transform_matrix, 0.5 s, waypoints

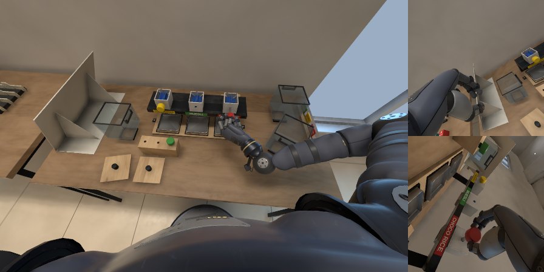R 480 -179 920, 97 -24 -6, 24 97 9, 25, tips 14 26 124, 23 67 125, 6 66 125, -10 43 57, -20 38 54. L 397 410 1177, 25 -4 -97, -95 16 -26, 16, tips 15 -31 124, 24 -62 125, 7 -62 125, -9 -40 66, -21 -39 60. Base. Camera 116 -10 1407, 52 -8 -85, -16 -99 0
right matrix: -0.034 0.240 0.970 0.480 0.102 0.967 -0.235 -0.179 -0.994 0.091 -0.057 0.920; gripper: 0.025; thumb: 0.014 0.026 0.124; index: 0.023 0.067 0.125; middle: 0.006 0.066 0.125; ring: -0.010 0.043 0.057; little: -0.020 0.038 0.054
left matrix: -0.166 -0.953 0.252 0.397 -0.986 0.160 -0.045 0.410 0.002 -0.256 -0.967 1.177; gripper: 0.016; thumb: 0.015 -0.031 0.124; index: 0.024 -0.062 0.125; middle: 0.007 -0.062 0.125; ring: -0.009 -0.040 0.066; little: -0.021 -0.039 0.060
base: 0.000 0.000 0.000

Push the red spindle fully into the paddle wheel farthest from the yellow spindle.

right matrix: -0.032 0.243 0.969 0.518 0.101 0.966 -0.239 -0.190 -0.994 0.090 -0.056 0.919; gripper: 0.010; thumb: 0.017 0.060 0.110; index: 0.021 0.049 0.119; middle: 0.005 0.048 0.117; ring: -0.011 0.043 0.056
left matrix: -0.166 -0.954 0.250 0.399 -0.986 0.160 -0.045 0.410 0.002 -0.254 -0.967 1.176; thumb: 0.015 -0.030 0.124; middle: 0.007 -0.063 0.125; ring: -0.010 -0.040 0.066; little: -0.021 -0.039 0.059
